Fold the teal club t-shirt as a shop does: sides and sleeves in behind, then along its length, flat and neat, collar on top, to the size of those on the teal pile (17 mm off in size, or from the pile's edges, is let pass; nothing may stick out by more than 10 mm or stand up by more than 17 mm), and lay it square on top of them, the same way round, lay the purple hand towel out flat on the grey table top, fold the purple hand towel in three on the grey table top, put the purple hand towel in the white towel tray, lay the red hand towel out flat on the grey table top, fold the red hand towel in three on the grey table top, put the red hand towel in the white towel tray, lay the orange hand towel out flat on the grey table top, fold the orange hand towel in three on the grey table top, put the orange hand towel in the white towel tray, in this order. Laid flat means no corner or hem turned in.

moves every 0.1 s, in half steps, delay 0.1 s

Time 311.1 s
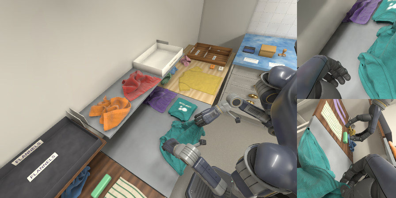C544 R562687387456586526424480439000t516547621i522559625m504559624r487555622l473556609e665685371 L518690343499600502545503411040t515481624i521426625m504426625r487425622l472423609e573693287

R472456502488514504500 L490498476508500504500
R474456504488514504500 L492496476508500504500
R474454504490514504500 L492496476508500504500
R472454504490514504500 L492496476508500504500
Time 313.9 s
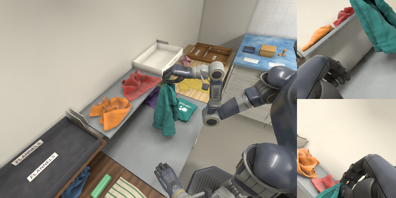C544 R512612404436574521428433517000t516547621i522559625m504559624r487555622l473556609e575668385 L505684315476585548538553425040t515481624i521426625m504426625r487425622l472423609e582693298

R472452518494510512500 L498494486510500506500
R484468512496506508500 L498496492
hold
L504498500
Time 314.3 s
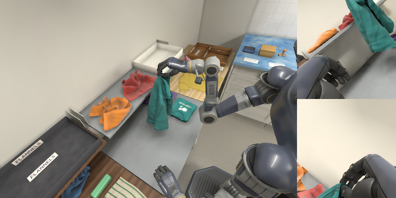C544 R507605407433571522433430522000t516547621i522559625m504559624r487555622l473556609e571663385 L504683313474582551537558427040t515481624i521426625m504426625r487425622l472423609e582693298

hold
hold
L502498500
hold
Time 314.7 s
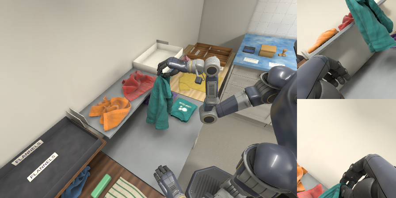C544 R508606407433571522433429522000t516547621i522559625m504559624r487555622l473556609e572663385 L504683313474582551537557427040t515481624i521426625m504426625r487425622l472423609e582693298

L502498502
hold
hold
hold
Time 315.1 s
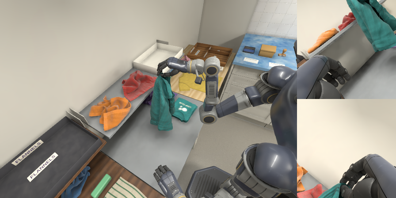C544 R508606407433571522433429522000t516547621i522559625m504559624r487555622l473556609e572663385 L504683313474582551537557427040t515481624i521426625m504426625r487425622l472423609e582693298

R504498500
hold
hold
R504498508512492498500
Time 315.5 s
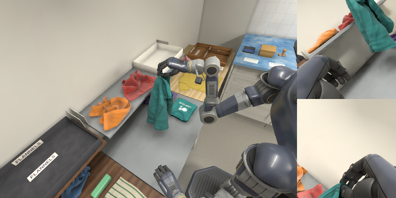C544 R508606407433571522433429522000t516547621i522559625m504559624r487555622l473556609e572663385 L504683313474582551537557427040t515481624i521426625m504426625r487425622l472423609e582693298

R504498514524482494500
R504500516526478492500
R504502516526478492500
R504502514528478492500
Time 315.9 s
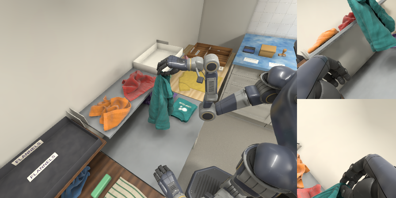C544 R508606410433570526427431498000t516547621i522559625m504559624r487555622l473556609e572663392 L504683313474582551537557427040t515481624i521426625m504426625r487425622l472423609e582693298

R504502512528478494500
R504502512526478494500
R506502512526480492500
R506502512526480492500
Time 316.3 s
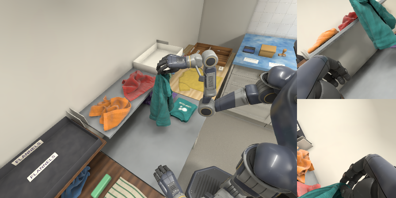C544 R508607413433568529426439472000t516547621i522559625m504559624r487555622l473556609e573661398 L504683313474582551537557427040t515481624i521426625m504426625r487425622l472423609e582693298

R506504510526478492500
R504506508528478492500e502492520
R504504508528478494500
R506506508526478494500
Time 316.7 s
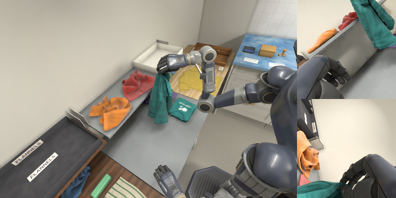C544 R508608415431565532430451448000t516547621i522559625m504559624r487555622l473556609e574659404 L504683313474582551537557427040t515481624i521426625m504426625r487425622l472423609e582693298

R506506506526478492500
R504508506526480492500
R504506506526480492500
R506508504528478492500
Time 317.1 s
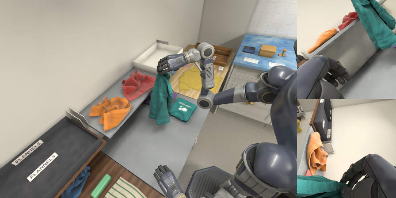C544 R509610417429562534438470427000t515547621i522559625m504559624r487555622l473556609e574657409 L504683313474582551537557427040t515481624i521426625m504426625r487425622l472423609e582693298

R506508504528478492500
R504508504526478492500
R504510502526478492500
R504512500526480494500
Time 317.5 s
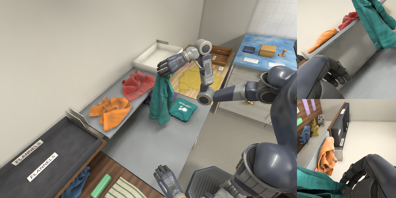C544 R509612418427560534449488415000t515547621i522559625m504559624r487555622l473556609e575654414 L504683313474582551537557427040t515481624i521426625m504426625r487425622l472423609e582693298

R504512500526482494500
R504516500514488494500
R504526500502496494500
R504540498498500494500
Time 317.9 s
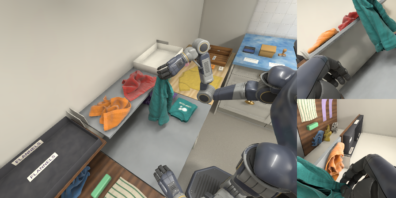C544 R509616418427559534457500410000t515547621i522559625m504559624r487555622l473556609e577654415 L504683313474582551537557427040t515481624i521426625m504426625r487425622l472423609e582693298

R504550498498500494500
R504560496496500494500
R506566496496500494500
R508570496498500494500
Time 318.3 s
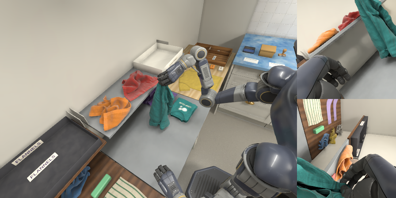C544 R510629417430563533457500410000t515547621i522559625m504559624r487555622l473556609e582663412 L504683313474582551537557427040t515481624i521426625m504426625r487425622l472423609e582693298

R508570496498500494500
R508566496498500494500
R508560496498500494500e526536476
R510556494496500494500e524532476
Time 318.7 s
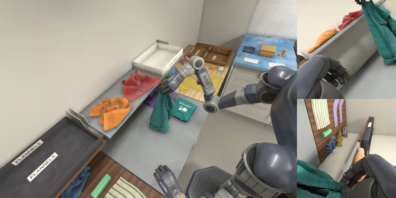C544 R511644417433567532457500410000t515547621i522559625m504559624r487555622l473556609e588672408 L504683313474582551537557427040t515481624i521426625m504426625r487425622l472423609e582693298

R514552490496500494500
R520550488498502494500
R524550484498502494500
R528548482496502494500
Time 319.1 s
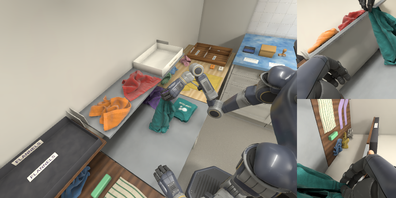C544 R515656414436570531456500410000t515547621i522559625m504559624r487555622l473556609e595679403 L504683313474582551537557427040t515481624i521426625m504426625r487425622l472423609e582693298

R532548480
R534548476498500494500
R536548474498500494500
R538546474496502494500
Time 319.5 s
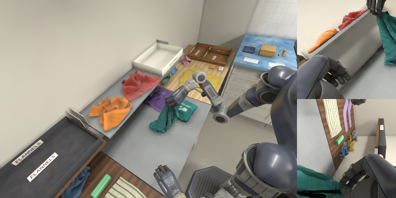C544 R523669408440574530455500410000t515547621i522559625m504559624r487555622l473556609e604686397 L504683313474582551537557427040t515481624i521426625m504426625r487425622l472423609e582693298

R540544474496502494500
R540544474496502494500
R540544474498502494500
R538542476498500494500
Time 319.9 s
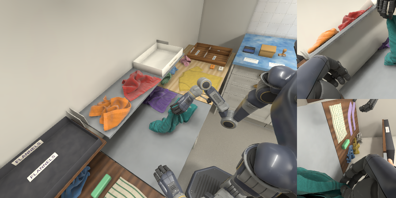C544 R531678404443577529454500411000t515547621i522559625m504559624r487555622l473556609e615691390 L504683313474582551537557427040t515481624i521426625m504426625r487425622l472423609e582693298

R536540476496500494500
R534538478496502494500
R534538478498502494500
R534536478498502496500
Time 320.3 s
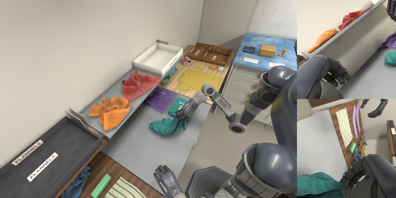C544 R538687399447580528453500412000t515547621i522559625m504559624r487555622l473556609e626693383 L504683313474582551537557427040t515481624i521426625m504426625r487425622l472423609e582693298

R534536478498502496500
R532536478498502496500
R534536478498502496500
R534534478498502496500
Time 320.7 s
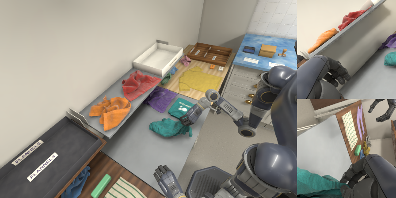C544 R545695394450582528452500412000t515547621i522559625m504559624r487555622l473556609e637693376 L504683313474582551537557427040t515481624i521426625m504426625r487425622l472423609e582693298

R534534478498502496500
R534534478498502496500
R534532478498502496500
R534530478498502496500
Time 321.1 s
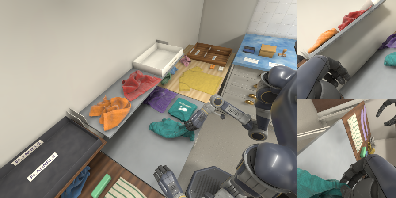C544 R553703389453584527450500413000t515547621i522559625m504559624r487555622l473556609e648691369 L504683313474582551537557427040t515481624i521426625m504426625r487425622l472423609e582693298

R534530478498502496500
R534530476498502496500
R534528476498502496500
R536526478498502496500
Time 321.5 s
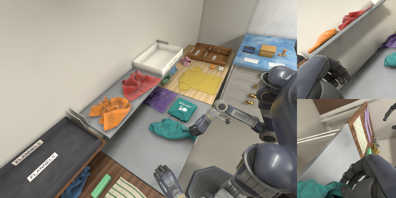C544 R560709384456586527449500414000t515547621i522559625m504559624r487555622l473556609e658687363 L504683313474582551537557427040t515481624i521426625m504426625r487425622l472423609e582693298

R534524480498502498500
R520514486498502498500
hold
R502500500
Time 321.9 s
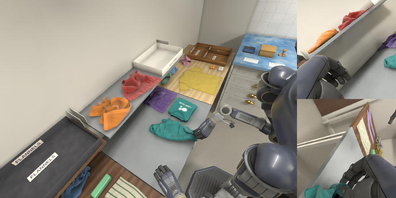C544 R564713381458587526448500415000t515547621i522559625m504559624r487555622l473556609e663684360 L504683313474582551537557427040t515481624i521426625m504426625r487425622l472423609e582693298

hold
hold
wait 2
L498500532494508500500t500501500i500499500m500499500
L494502566488518498500r500499500l500499500
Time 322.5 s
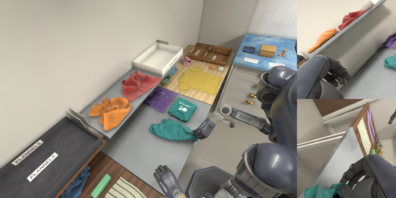C544 R564713381458587526448500415000t515547621i522559625m504559624r487555622l473556609e663684360 L504683314474582551537557426040t515481624i521426625m504426625r487425622l472423609e582693297

L492502578484520498500
L494502576484520500500t500501500i500499500m500499500
L498502574486520500500
L498504574486520500500i500499500l500499500
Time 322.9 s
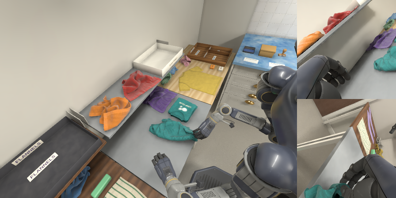C544 R564713381458587526448500415000t515547621i522559625m504559624r487555622l473556609e663684360 L502684330483588544525547415042t515482624i521425625m504425625r487424622l472422609e576693290

L500506572484520500500
L504506572484518500500t500501500i500499500m500499500r500499500e446496468
L506506570486518500500
L508508568486520498500t500501500r500499500l500499500
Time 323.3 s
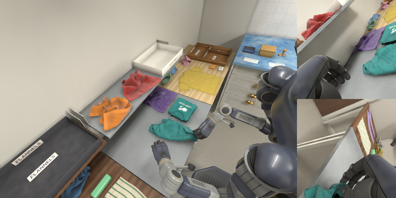C544 R564713381458587526448500415000t515547621i522559625m504559624r487555622l473556609e663684360 L503686346490593535512536407044t515482624i521424625m504424625r487424622l472421609e563692283

L512506568486520498500
L516508566486520500500t500501500i500499500m500499500r500499500
L518508564490518502500
L520510564492516504500l500499500
